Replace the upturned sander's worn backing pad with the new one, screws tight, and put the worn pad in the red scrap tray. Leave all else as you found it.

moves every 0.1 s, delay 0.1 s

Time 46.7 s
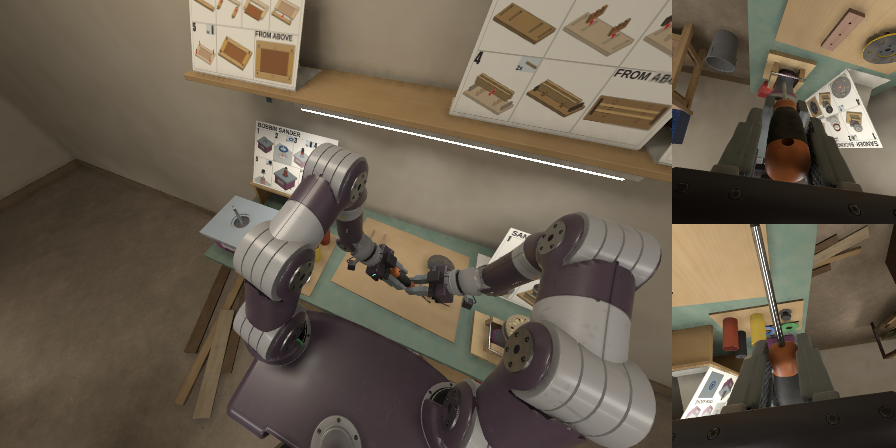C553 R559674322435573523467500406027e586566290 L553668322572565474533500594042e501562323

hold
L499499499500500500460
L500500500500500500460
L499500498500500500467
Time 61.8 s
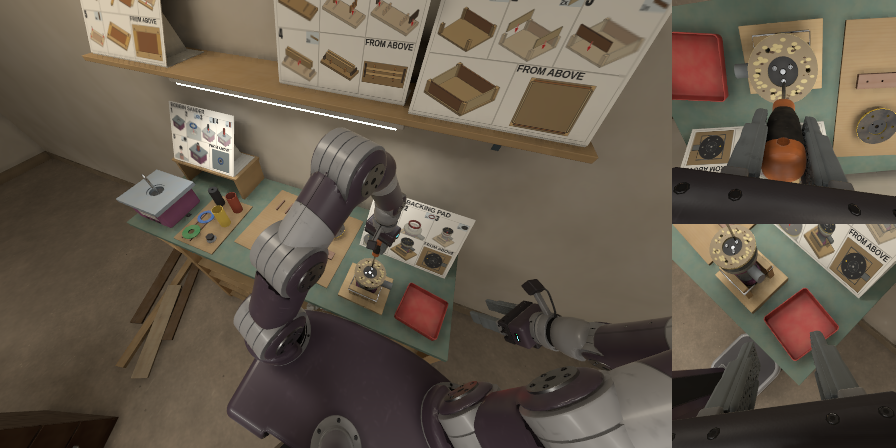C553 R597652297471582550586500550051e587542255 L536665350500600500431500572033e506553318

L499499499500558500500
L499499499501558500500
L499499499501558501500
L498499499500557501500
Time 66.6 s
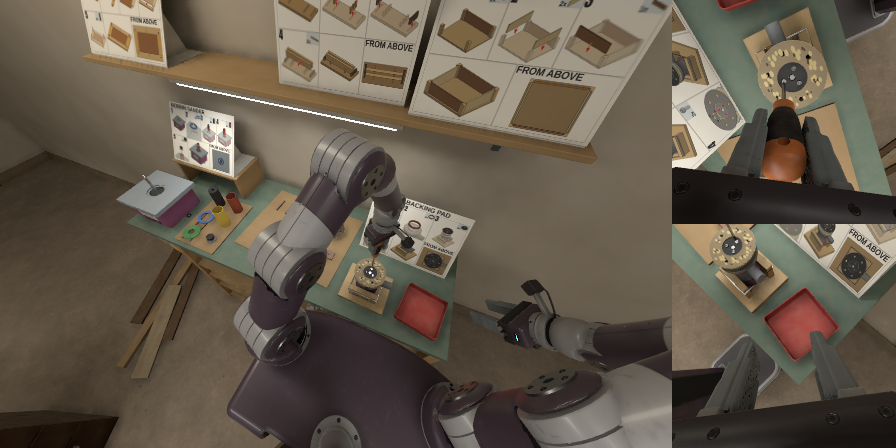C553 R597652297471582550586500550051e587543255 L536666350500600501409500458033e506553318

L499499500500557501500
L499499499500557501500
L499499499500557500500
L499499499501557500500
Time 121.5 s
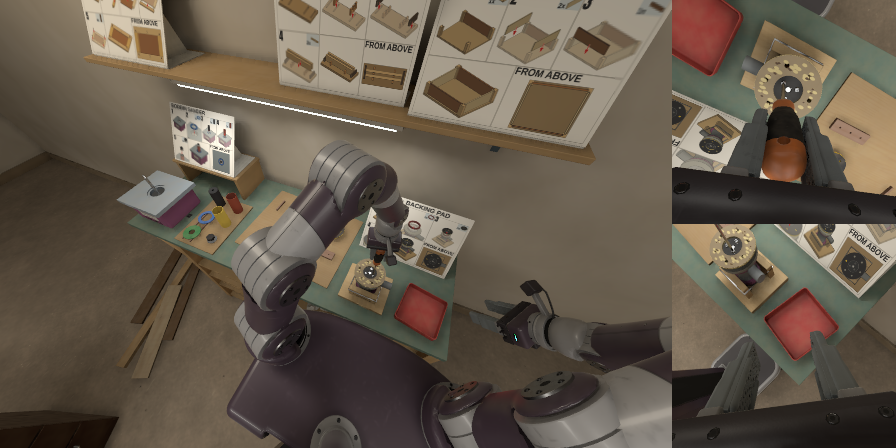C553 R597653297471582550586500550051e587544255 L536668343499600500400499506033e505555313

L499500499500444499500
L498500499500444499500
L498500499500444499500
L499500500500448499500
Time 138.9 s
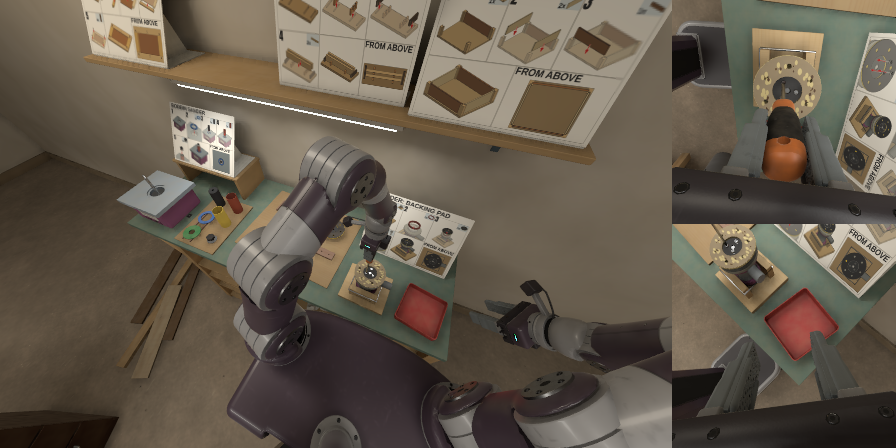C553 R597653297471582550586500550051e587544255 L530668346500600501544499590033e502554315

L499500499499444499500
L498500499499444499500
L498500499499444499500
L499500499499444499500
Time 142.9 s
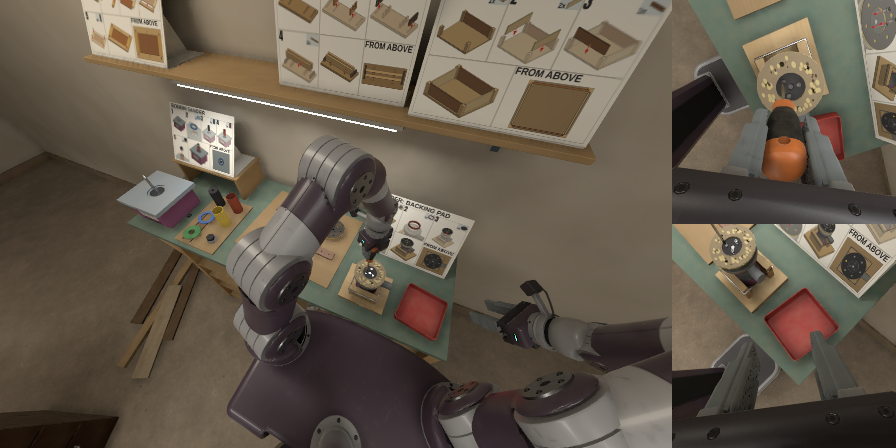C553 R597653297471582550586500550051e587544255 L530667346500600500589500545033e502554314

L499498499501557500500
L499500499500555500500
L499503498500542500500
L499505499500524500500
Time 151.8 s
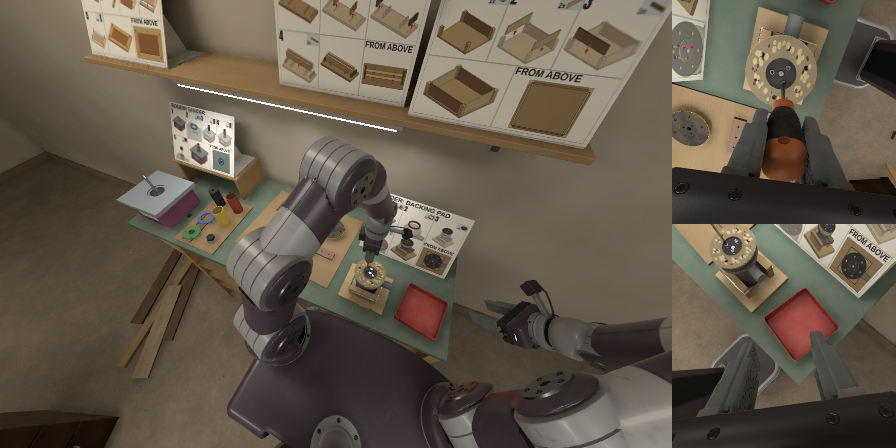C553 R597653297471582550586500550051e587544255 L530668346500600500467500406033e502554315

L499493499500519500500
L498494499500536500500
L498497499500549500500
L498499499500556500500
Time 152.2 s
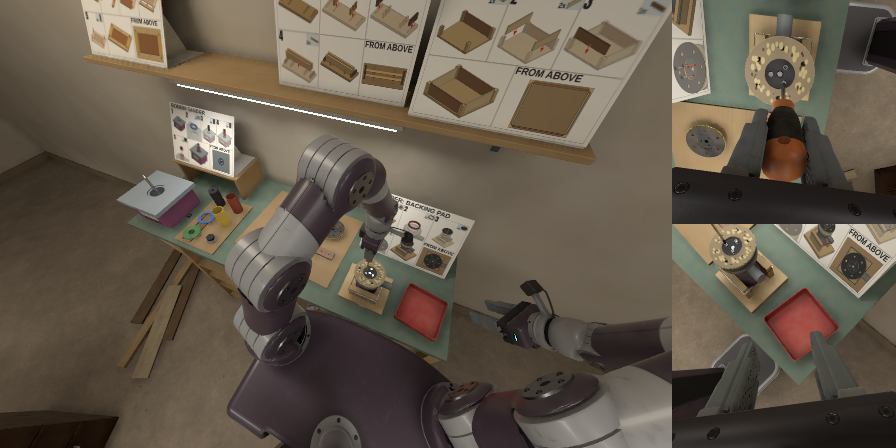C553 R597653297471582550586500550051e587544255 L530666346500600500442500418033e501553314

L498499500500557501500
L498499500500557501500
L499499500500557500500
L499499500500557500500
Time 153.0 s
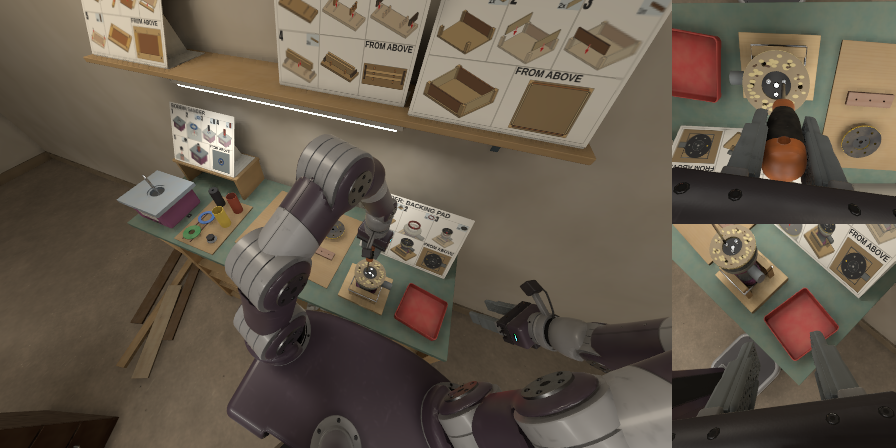C553 R597653297471582550586500550051e587544255 L530666346500600500423500564033e501553314

L499499500500557501500
L499499500501557500500
L499499499501558500500
L499499499500558500500
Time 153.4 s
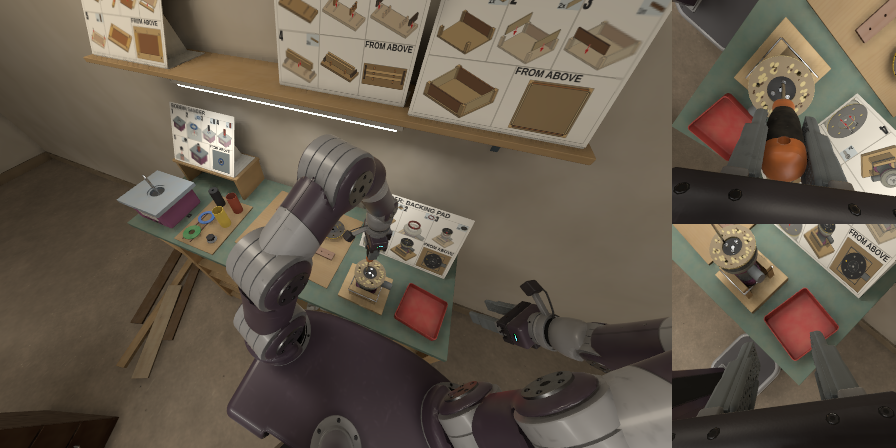C553 R597653297471582550586500550051e587544255 L530666346500600500495500600033e501553314

L499499499500557500500
L499499499501557500500
L499499499501557500500
L500499499501558500500
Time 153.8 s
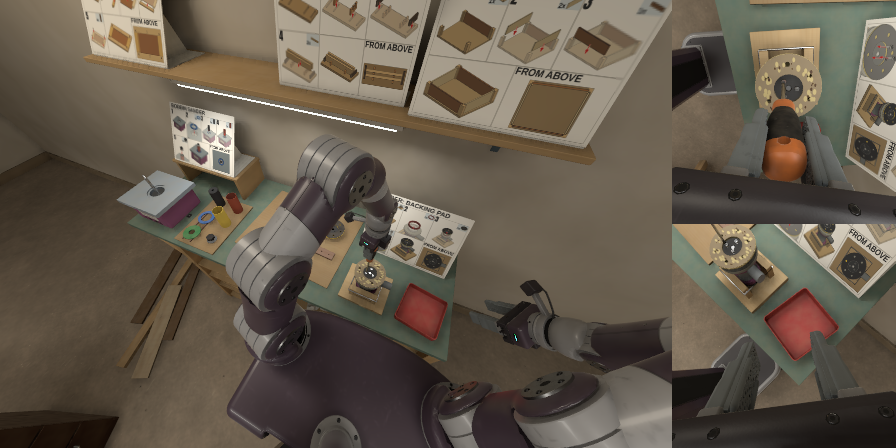C553 R597653297471582550586500550051e587544255 L530666346500600500571500571033e501553314

L500499499500558500500
L499499498500558501500
L498499498501554500500
L499502499501542500500
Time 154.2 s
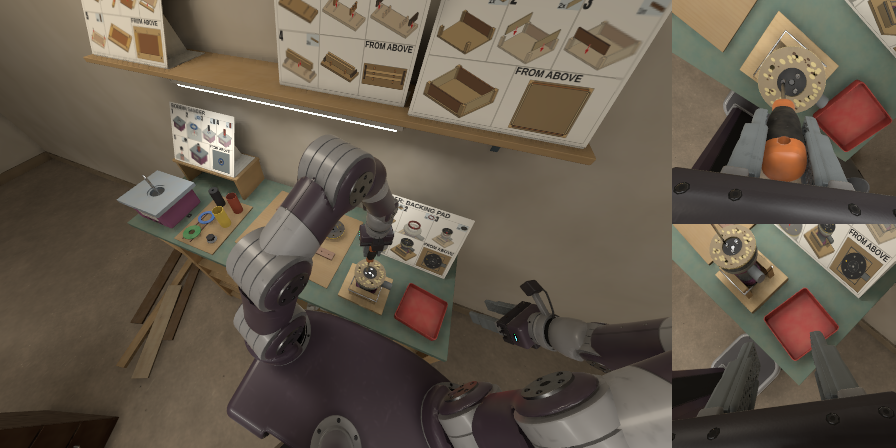C553 R597653297471582550586500550051e587544255 L530666346500600500600500494033e502554314

L499505499500523500500
L499505499500491500500
L499501500500462499500
L499500500500447499500
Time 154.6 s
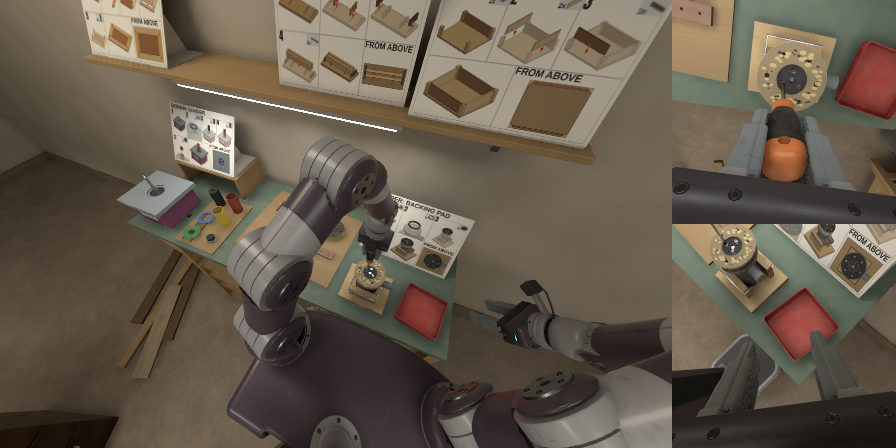C553 R597653297471582550586500550051e587544255 L530668346500600500593500463033e502554314

L498500500499443499500
L498500500499444499500
L499500499499445499500
L499500499500444500500
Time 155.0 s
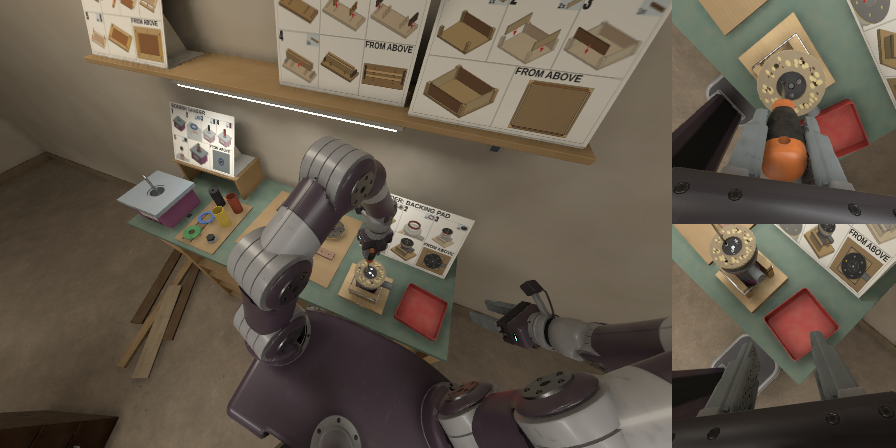C553 R597653297471582550586500550051e587544255 L530668346500600500591500540033e502554315

L499500499500444500500
L498500499499444499500
L498500500499444499500
L498500499499444499500
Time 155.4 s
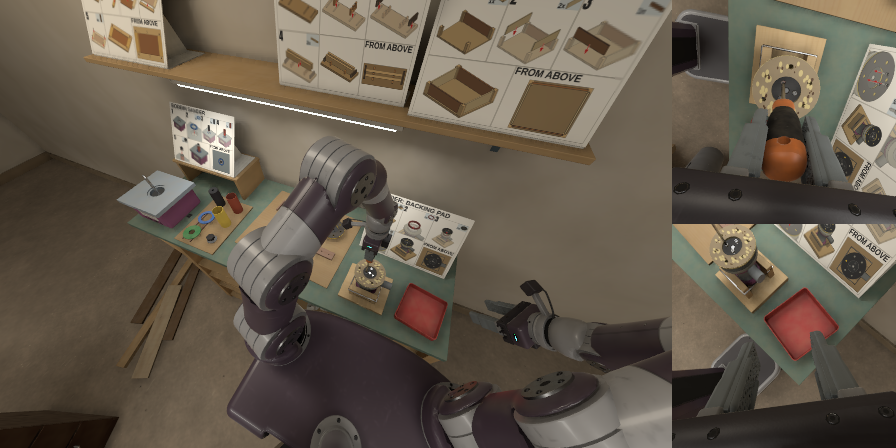C553 R597653297471582550586500550051e587544255 L530668346500600501533499594033e502554315

L498500499499444499500
L499500499499445499500
L499500499499444499500
L499500498500444499500
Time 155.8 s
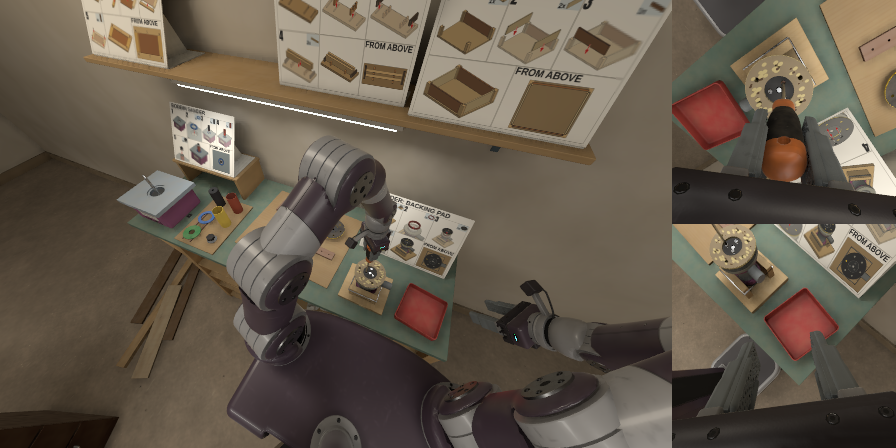C553 R597653297471582550586500550051e587544255 L530668346500600500455500589033e502554315

L499500498500444499500
L499500499499444499500
L499500499499445499500
L499500499499445499500
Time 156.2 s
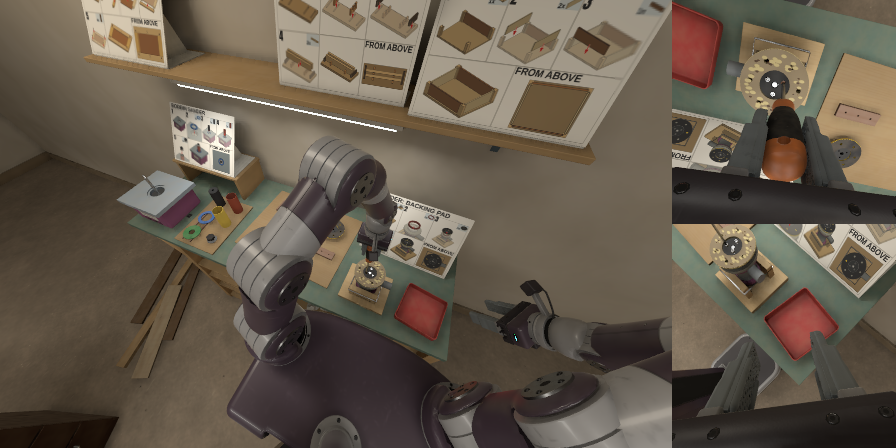C553 R597653297471582550586500550051e587544255 L530668346500600501404499528033e502554315

L499500499500444499500
L499500498500444499500
L499500498500444499500
L499500499500444499500
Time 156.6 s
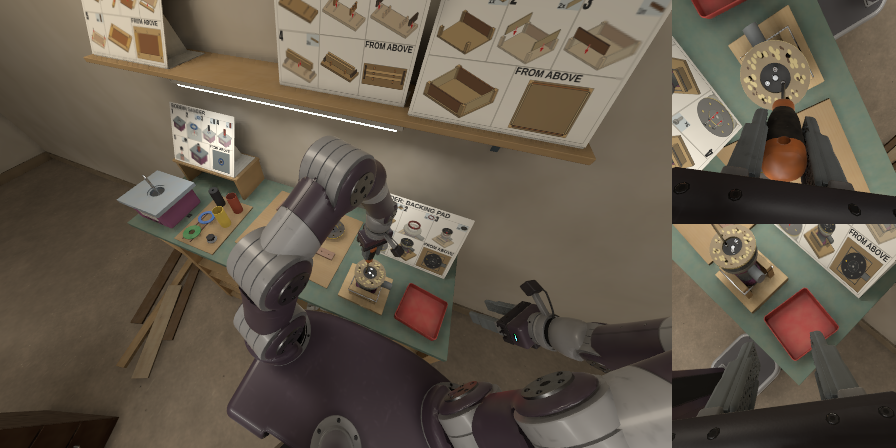C553 R597653297471582550586500550051e587544255 L530668346500600500413500450033e502554315

L499500499499448499500
L499500499499467499500
L499500499500487499500
hold
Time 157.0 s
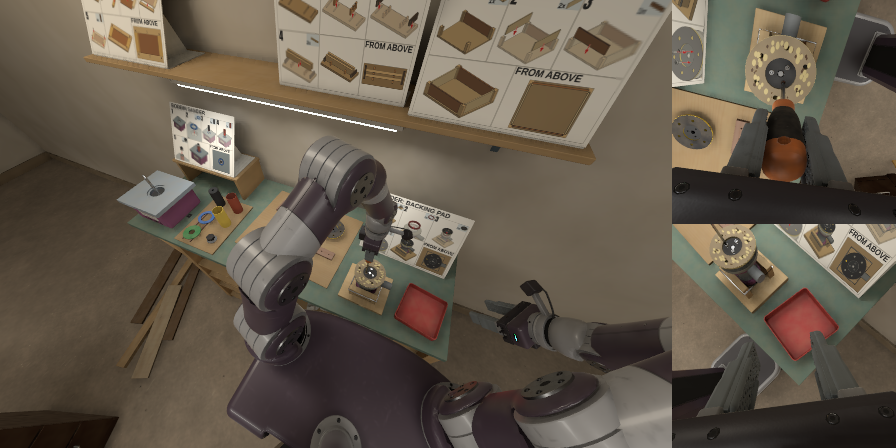C553 R597653297471582550586500550051e587544255 L530668346500600500465500406033e502554314

L499500499500500500500
hold
hold
L499496499500509500500
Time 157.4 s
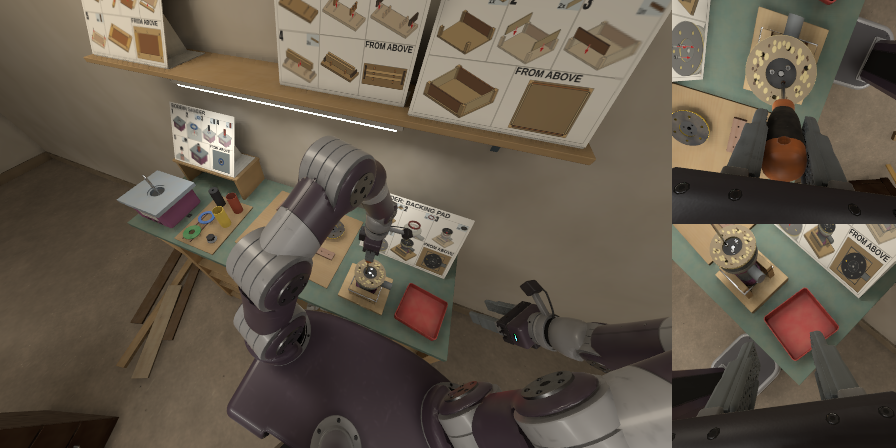C553 R597653297471582550586500550051e587544255 L530668346500600501467500406033e502554314

L499493499500519500500
L499494499500535500500
L498497499500549500500
L498499500500555500500
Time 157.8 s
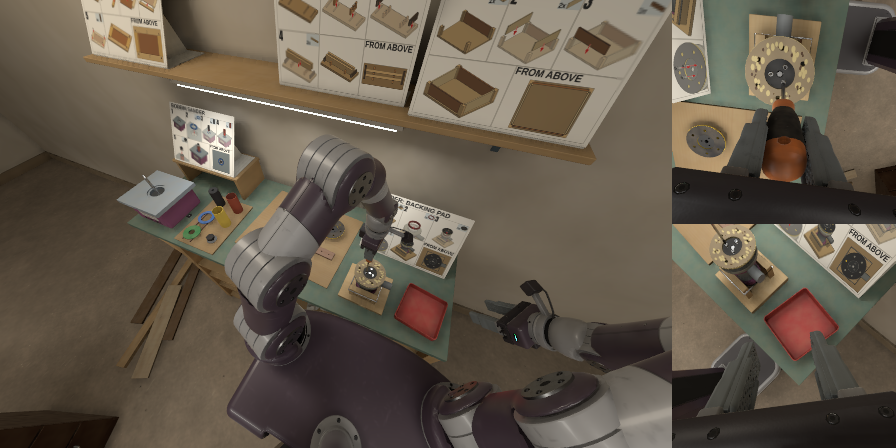C553 R597653297471582550586500550051e587544255 L530666346500600500442500418033e501553313

L498499500500557501500
L498499500500557501500
L499499500500557500500
L499499500500557500500
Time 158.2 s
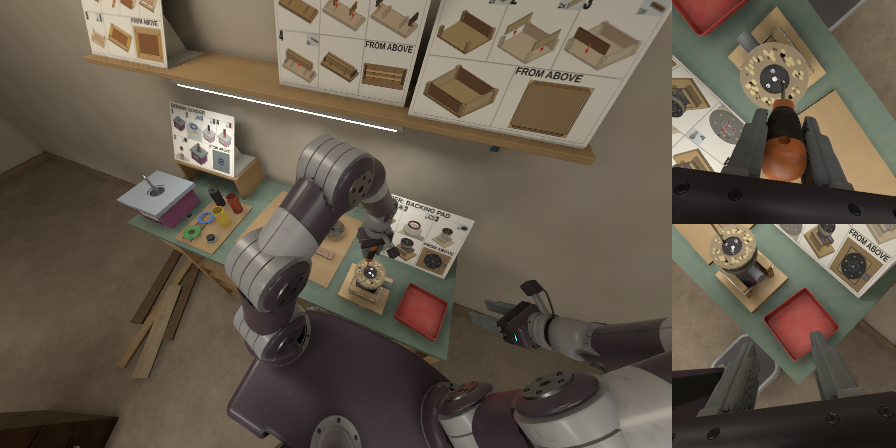C553 R597653297471582550586500550051e587544255 L530666346500600500401500487033e501553314

L499499500501557500500
L499499500501557500500
L499499499501557501500
L499499499501557501500
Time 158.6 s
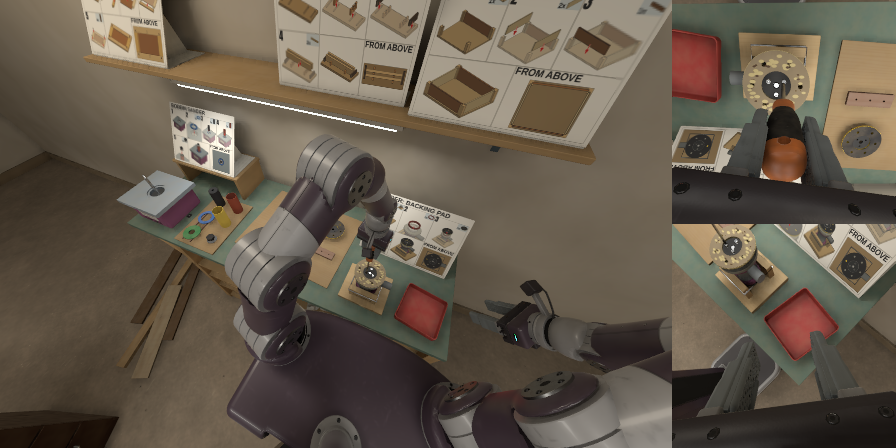C553 R597653297471582550586500550051e587544255 L530666346500600500423500564033e501553314

L499499500500558500500
L499499500500557500500
L499499499501557500500
L499499499501557500500
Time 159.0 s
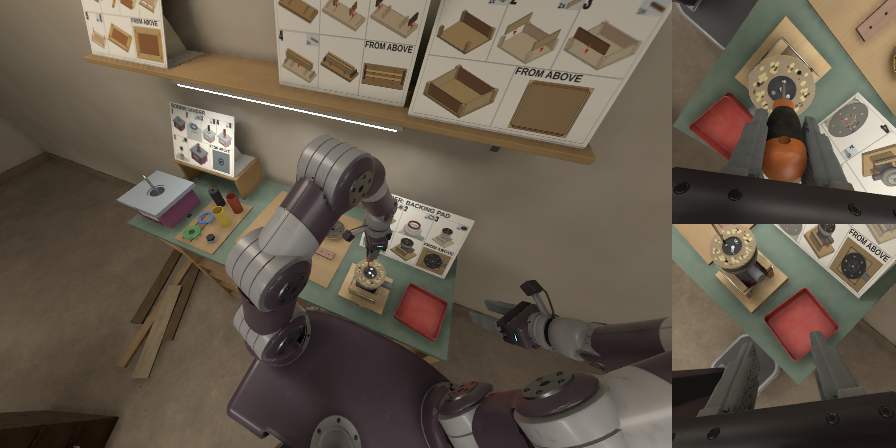C553 R597653297471582550586500550051e587544255 L530666346500600500496500600033e501553314

L499499499501557501500
L499499499501557501500
L500499499500558500500
L500499499500558500500
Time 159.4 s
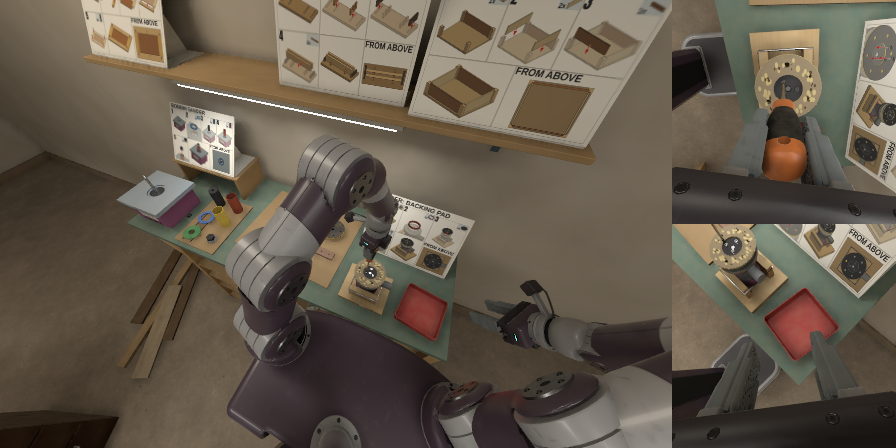C553 R597653297471582550586500550051e587544255 L530666346500600500571500571033e501553314

L499499499501557500500
L499499498501557500500
L499499498500554500500
L498502498500543500500
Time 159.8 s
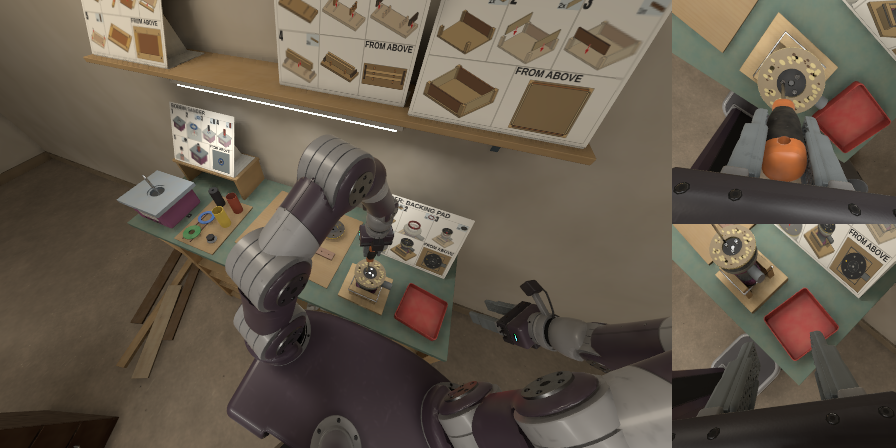C553 R597653297471582550586500550051e587544255 L531666346500600501600500495033e501553314

L498505499500524500500
L499505499500491500500
L499501500500461500500
L499500500500447499500
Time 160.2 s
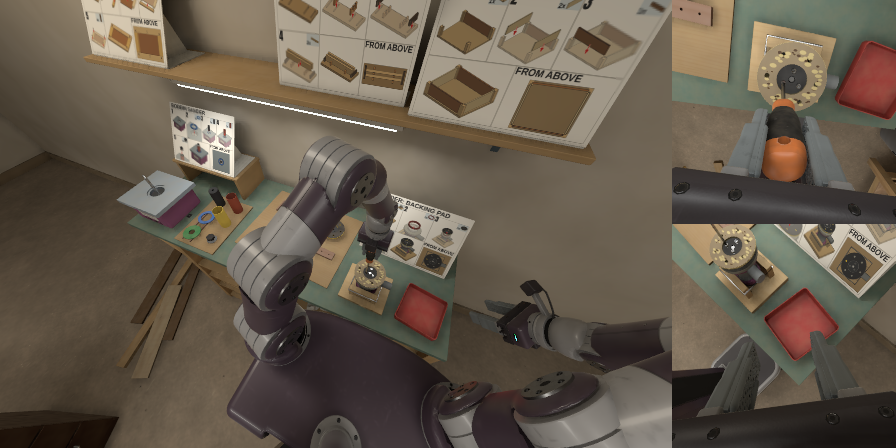C553 R597653297471582550586500550051e587544255 L530668346500600500593500464033e502554314

L499500500499444499500
L499500500499444499500
L498500499499444499500
L498500499500444499500
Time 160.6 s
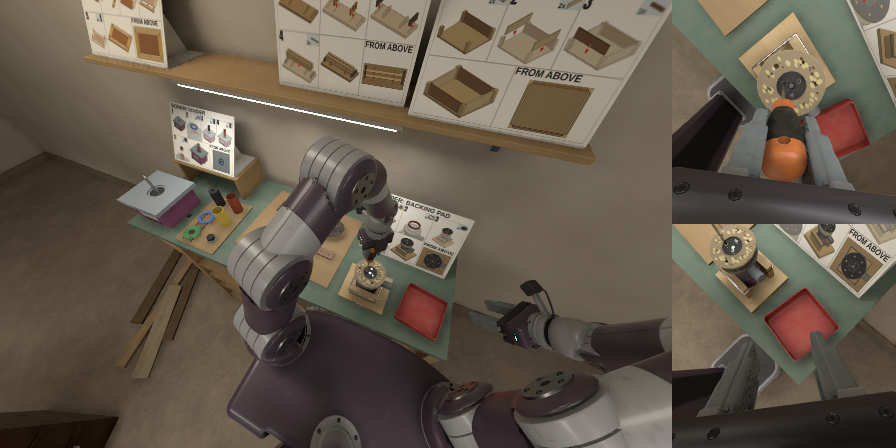C553 R597653297471582550586500550051e587544255 L530668346500600500592500540033e502554315

L499500499500444499500
L499500499499444500500
L499500500499444499500
L498500499499444499500
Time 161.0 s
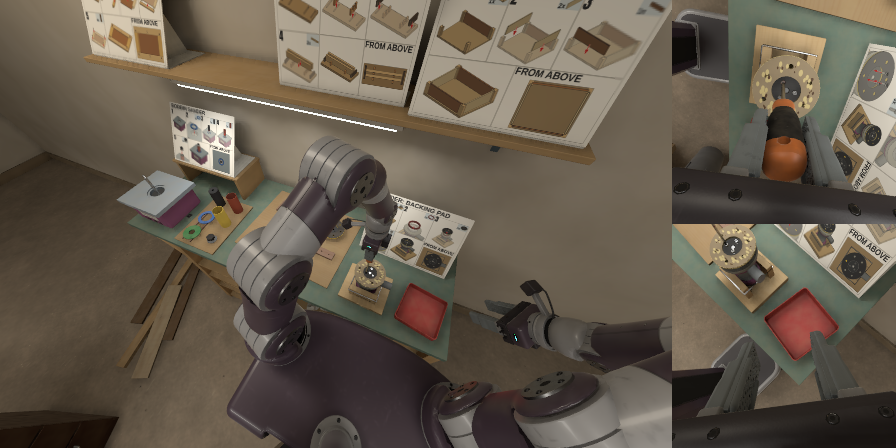C553 R597653297471582550586500550051e587544255 L530668346500600501534499594033e502554315

L498500499499444499500
L498500499499444499500
L499500499499444499500
L499500498499444499500
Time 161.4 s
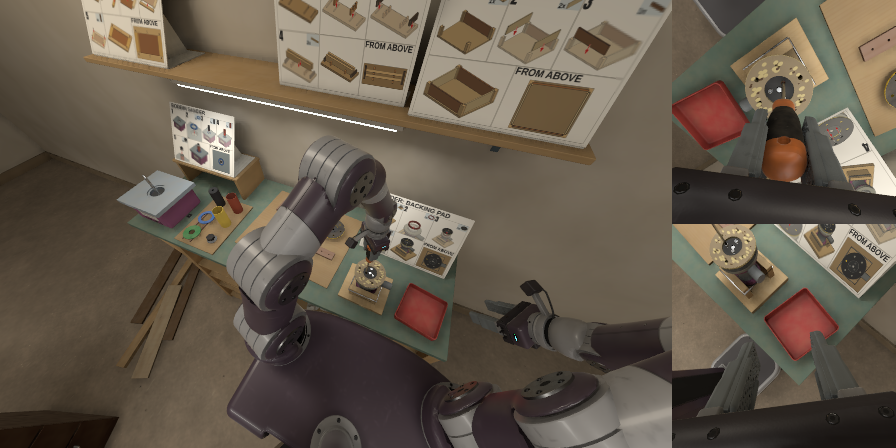C553 R597653297471582550586500550051e587544255 L530668346500600500455500589033e502554315

L499500498499444499500
L499500499499445499500
L499500499499444499500
L499500498500444499500
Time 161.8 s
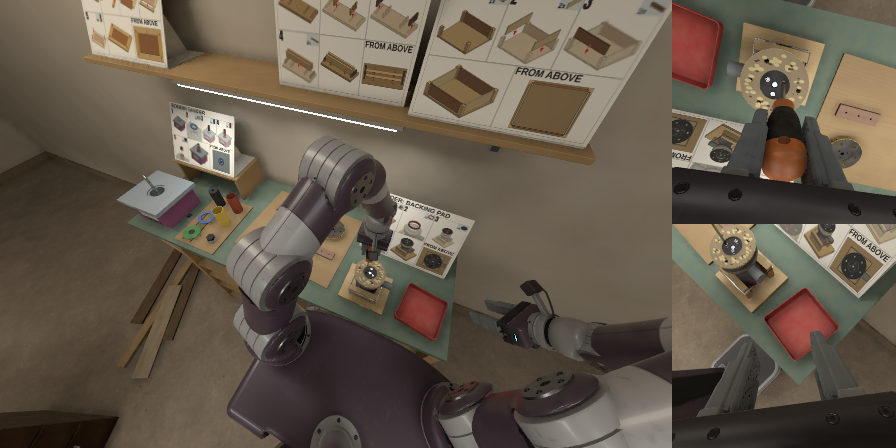C553 R597653297471582550586500550051e587544255 L530668346500600500404500529033e502554315

L499500498500444499500
L499500499499444499500
L499500499499444499500
L499500499499444499500
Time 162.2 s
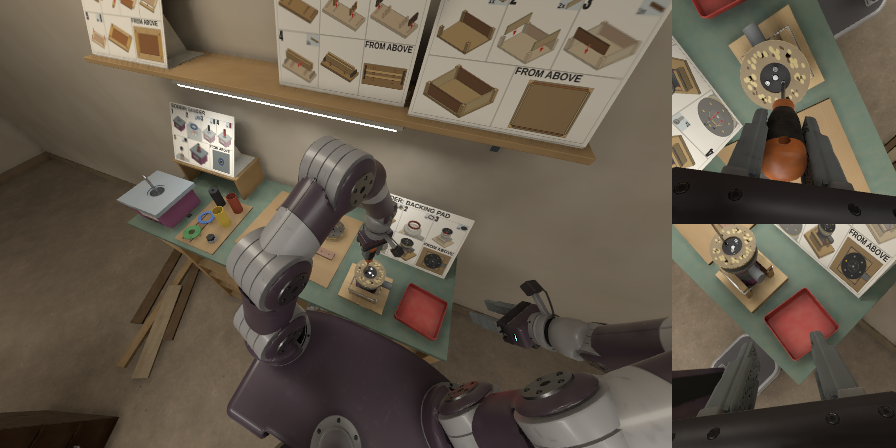C553 R597653297471582550586500550051e587544255 L530668346500600500413500450033e502554315

L499500498500448499500
L499500498500467499500
L499500499500487500500
hold
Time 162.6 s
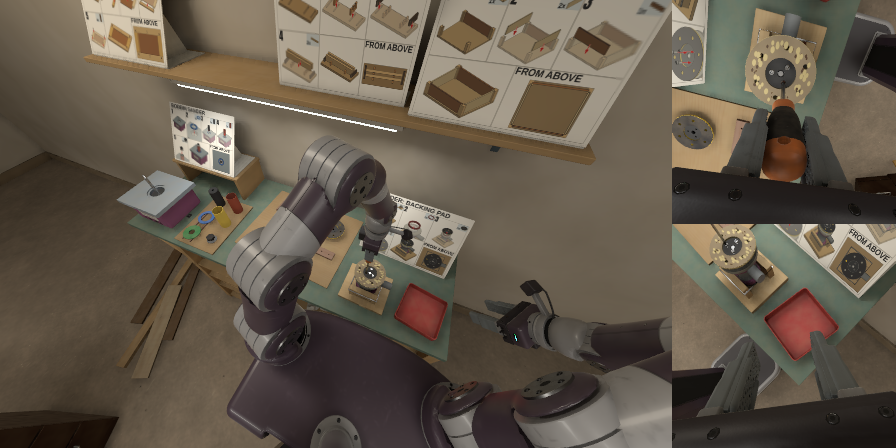C553 R597653297471582550586500550051e587544255 L530668346500600501464501407033e502554314

hold
L499496499500508500500
L499493499500519500500
L498494499500536500500
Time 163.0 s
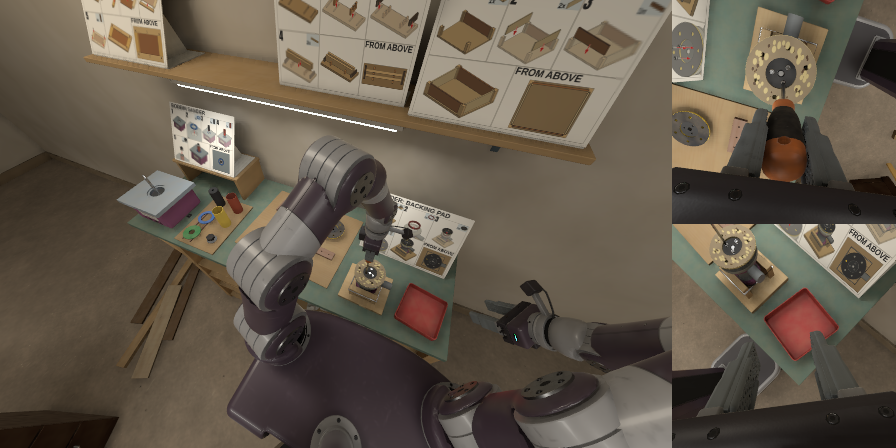C553 R597653297471582550586500550051e587544255 L530667346500600500463500407033e502554314

L498497499500549500500
L498499499500555500500
L498499500500557500500
L498499500500557501500
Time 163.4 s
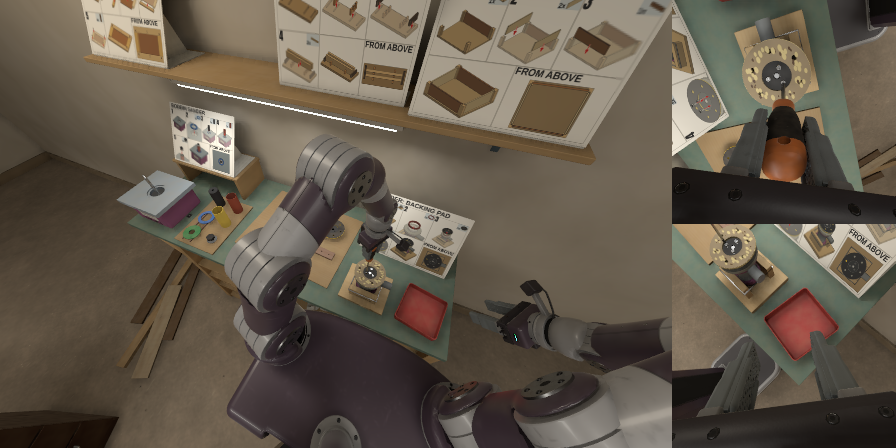C553 R597653297471582550586500550051e587544255 L530666346500600500415500447033e501553314

L499499500501557501500
L499499500501557500500
L499499500500557500500
L499499499500557501500
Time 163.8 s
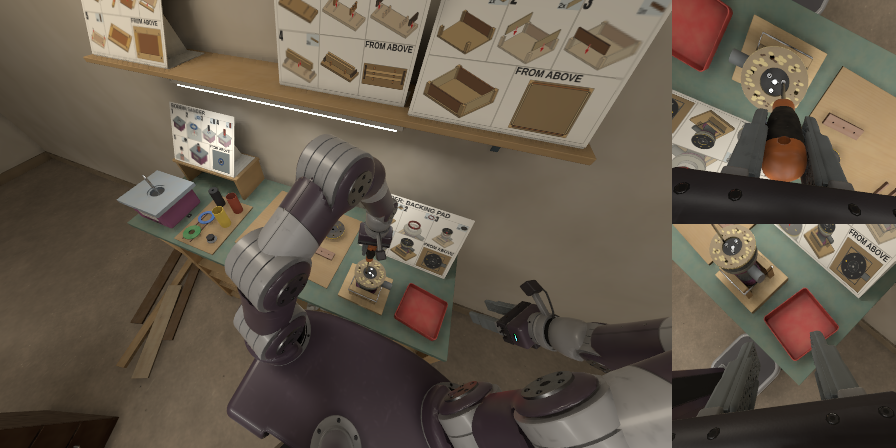C553 R597653297471582550586500550051e587544255 L530666346500600500404500527033e501553314

L499499499501557501500
L499499500501558500500
L499499500500558500500
L499499500500557500500
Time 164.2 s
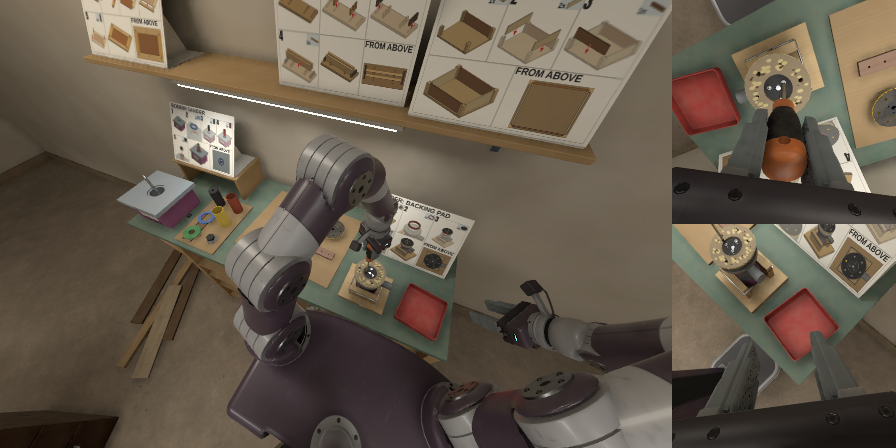C553 R597653297471582550586500550051e587544255 L530666346500600500456500590033e501553314

L499499499501557500500
L500499499501557500500
L500499499501557501500
L499499499501558501500
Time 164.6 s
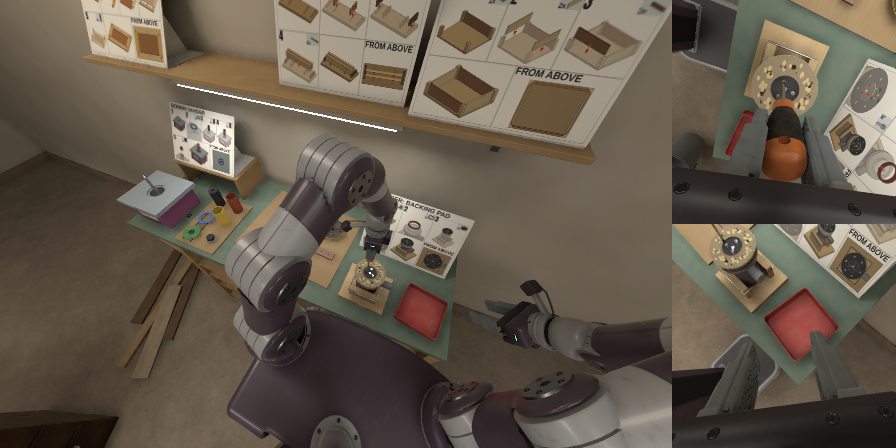C553 R597653297471582550586500550051e587544255 L530666346500600500536500593033e501553314

L499499499500558500500
L499499498500557500500
L499499498501557500500
L499499498501558500500
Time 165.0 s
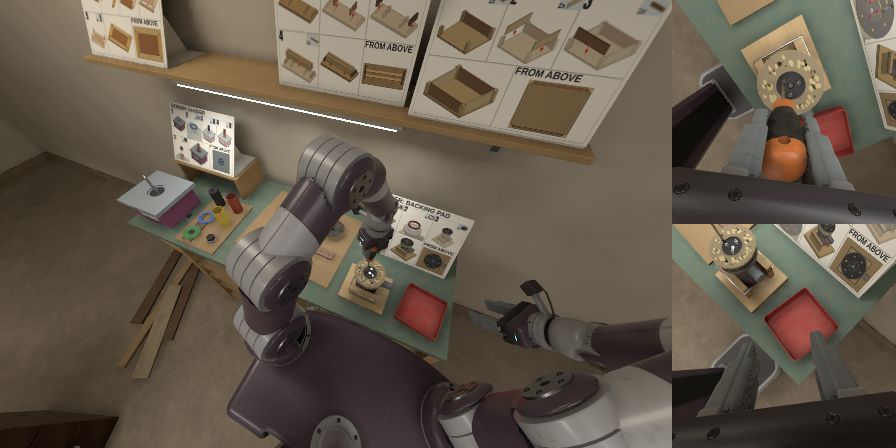C553 R597653297471582550586500550051e587544255 L530666346500600500593500536033e501553314

L499499499500555500500
L499502499500542500500
L499506499500523500500
L499505499500491500500
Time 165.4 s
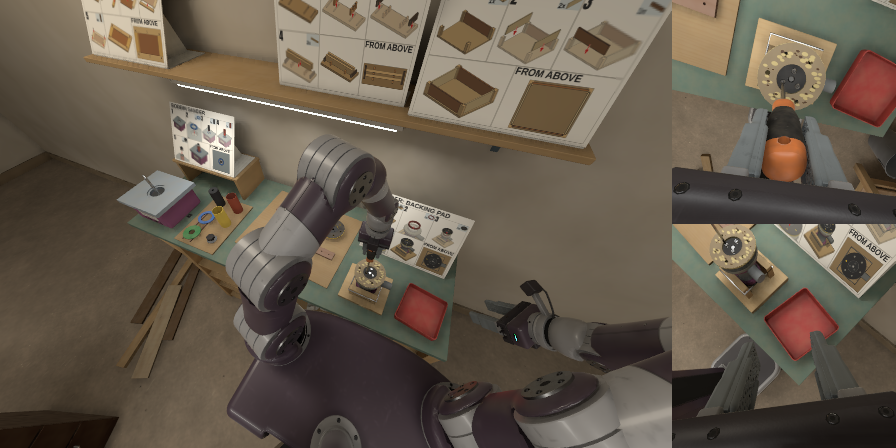C553 R597653297471582550586500550051e587544255 L530666346500600500593500462033e502553314

L499501499500462499500
L499500500500447499500
L499500500500443499500
L499500500499443499500
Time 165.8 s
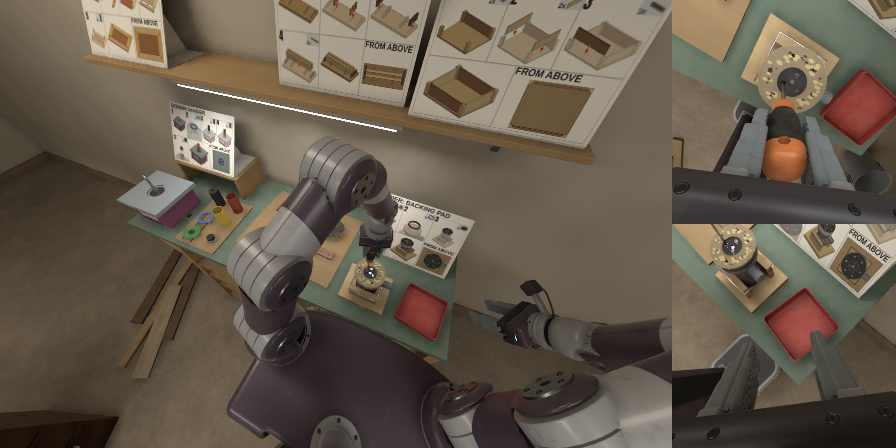C553 R597653297471582550586500550051e587544255 L530668346500600501600500500033e502554315

L498500500499444499500
L498500500499444499500
L498500499499444499500
L499500499500444500500
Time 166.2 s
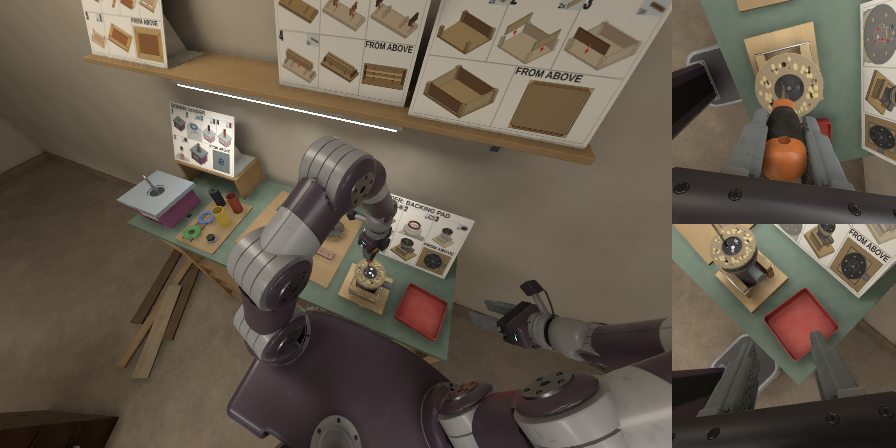C553 R597653297471582550586500550051e587544255 L530668346500600500568500573033e502554315

L499500499499443500500
L498500499499443499500
L498500499499444499500
L498500499499444499500
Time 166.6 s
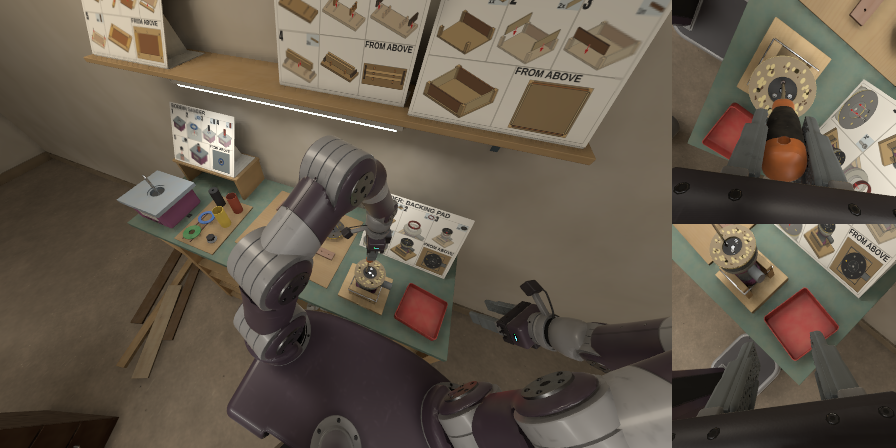C553 R597653297471582550586500550051e587544255 L530668346500600501493499600033e502554315

L498500499499444499500
L499500498499445499500
L499500498500445499500
L499500498499444499500
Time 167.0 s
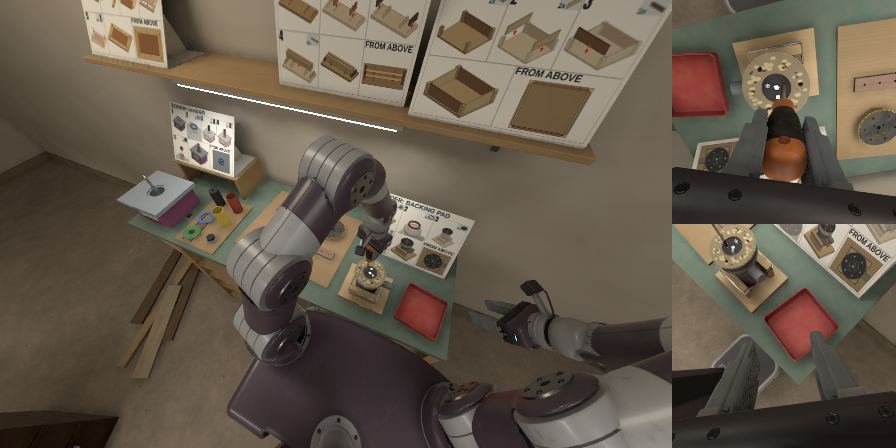C553 R597653297471582550586500550051e587544255 L530667346500600500423500564033e502554315

L499500499499443499500
L499500499499444499500
L499500498500444499500
L499500498500444499500
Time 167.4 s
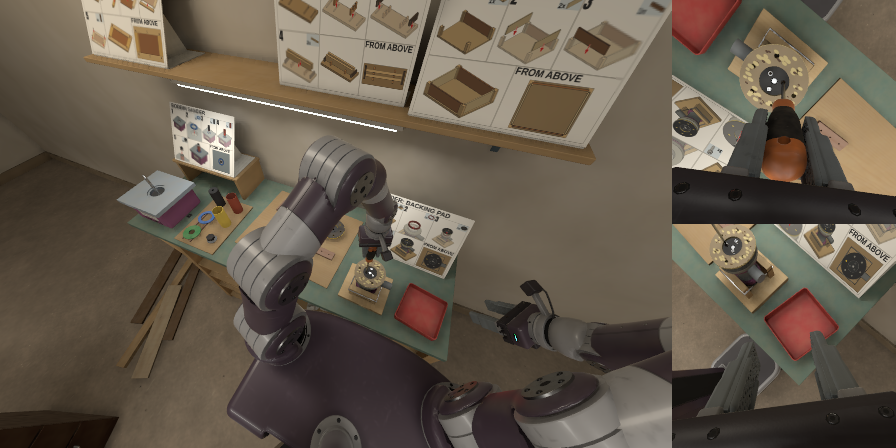C553 R597653297471582550586500550051e587544255 L530667346500600500401500488033e502554315

L499500499500444499500
L499500499499445499500
L499500499499448499500
L499500499500466499500
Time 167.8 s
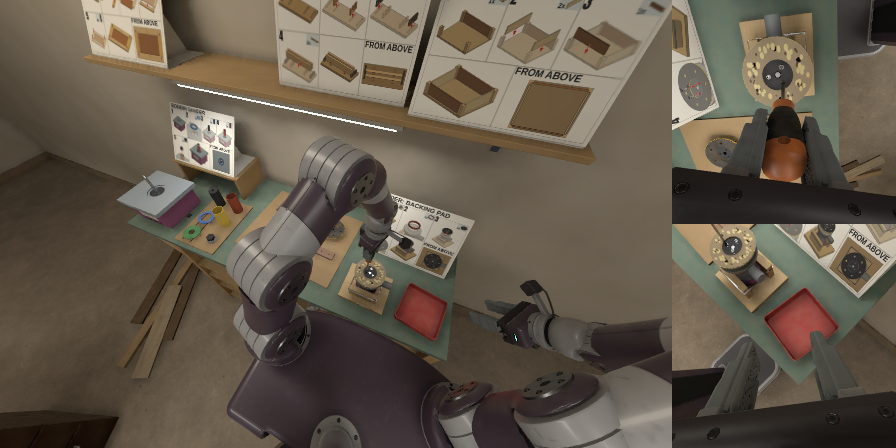C553 R597653297471582550586500550051e587544255 L530667346500600500440500420033e502554314

hold
hold
hold
L499496499500508500500
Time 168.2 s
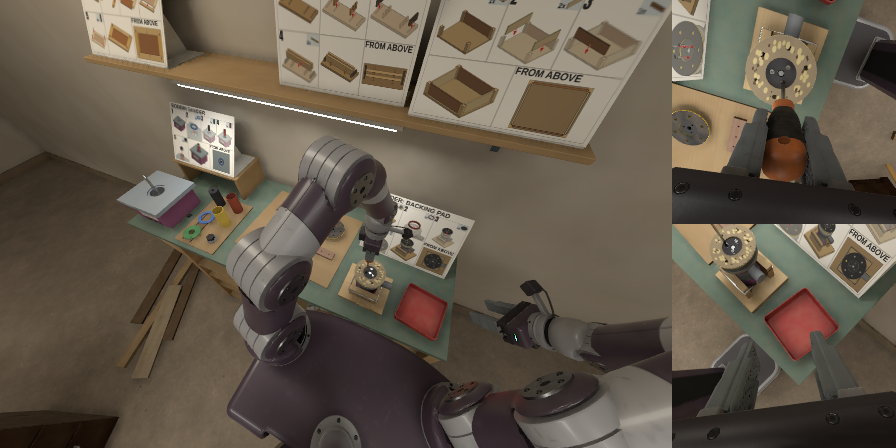C553 R597653297471582550586500550051e587544255 L530667346500600501467500406033e502554314

L499493499500519500500
L498494499500535500500
L498497499500549500500
L498499500500556500500
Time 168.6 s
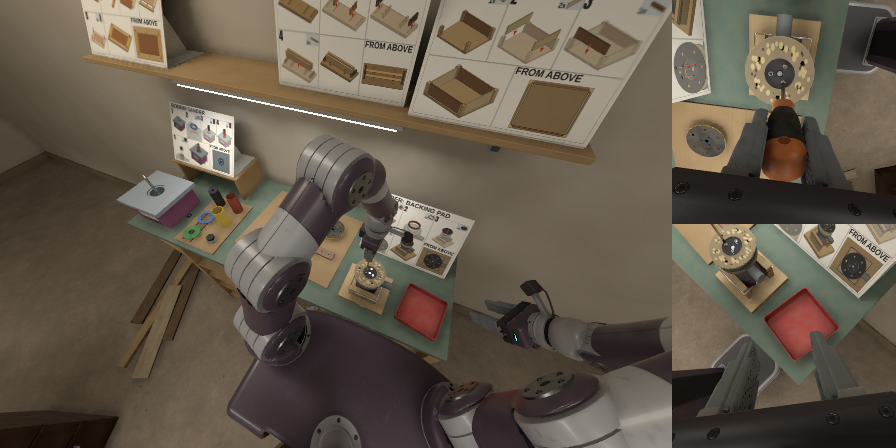C553 R597653297471582550586500550051e587544255 L530666345500600500442500418033e501553313

L499499500500557501500
L499499500500557501500
L499499500500557500500
L498499500500557500500
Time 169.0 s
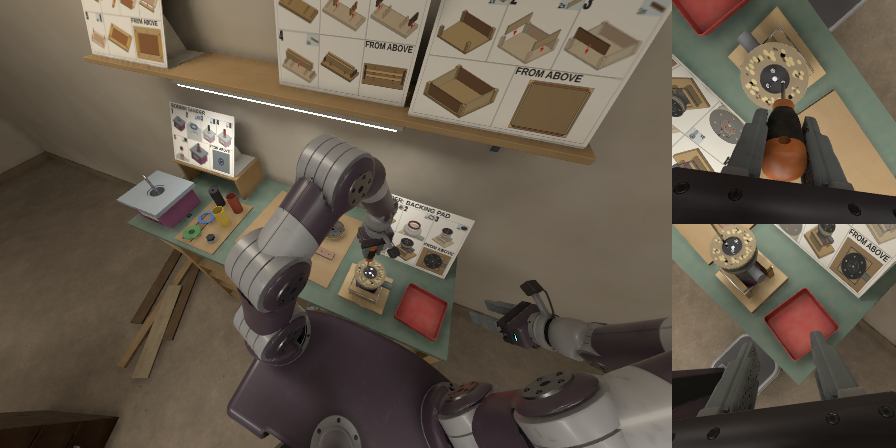C553 R597653297471582550586500550051e587544255 L530666346500600500401500486033e501553314

L498499500501558500500
L499499500501557500500
L499499500501557501500
L499499500501557501500
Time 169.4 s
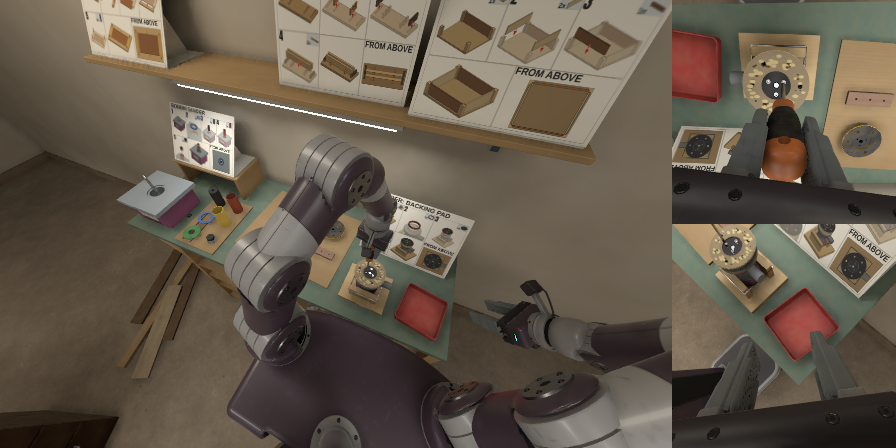C553 R597653297471582550586500550051e587544255 L530666346500600500423500564033e501553314

L500499499500558501500
L500499499500558500500
L499499499500557500500
L499499499501557500500
